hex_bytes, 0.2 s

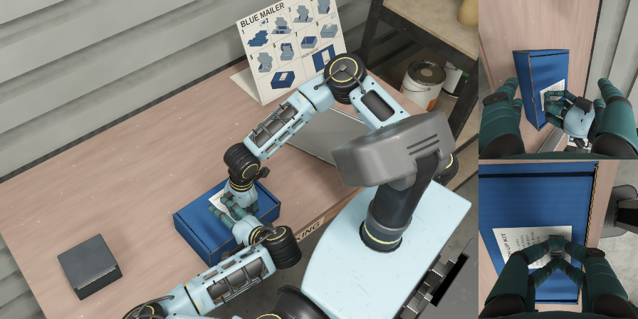R 4 1102 714, -2 100 2, 64 2 -77, 0, tips 19 -7 129, 19 3 129, -19 5 129, -19 -5 129. L -21 1015 611, -49 64 59, -41 -77 49, 112, tips 19 66 131, 19 -66 131, -19 -66 131, -19 66 131. Base. Camera 1193, 0 78 63, 100 0 0

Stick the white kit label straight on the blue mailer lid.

85A7E36E88008008005A480056086F800B4F8B3800B3E8B28004BD8B2803802806800800800000800800800800800800800800800800800800800800800
